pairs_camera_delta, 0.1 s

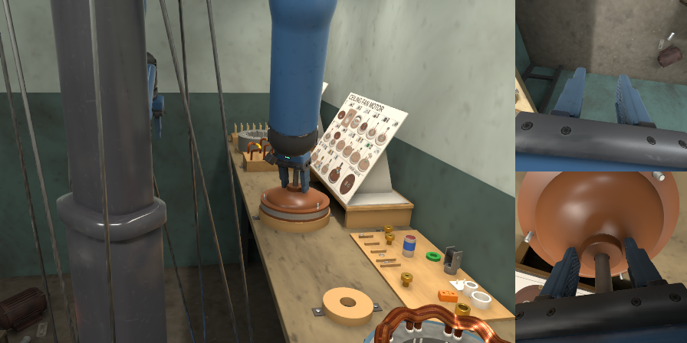R 112 41 1204, 12 86 50, -81 -20 54, 58. L -335 -116 1262, -5 83 55, -99 1 -10, 40. Base. Camera 515, 2 -95 -32

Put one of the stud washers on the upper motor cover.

R: position x=+0 y=-5 z=-1 rotation rx=+0.0 ry=-0.1 rz=+0.0 grip=+5 | L: position x=+0 y=+0 z=+0 rotation rx=+0.0 ry=+0.0 rz=+0.0 | base forward=+0 left=+0 turn_left=+0.0
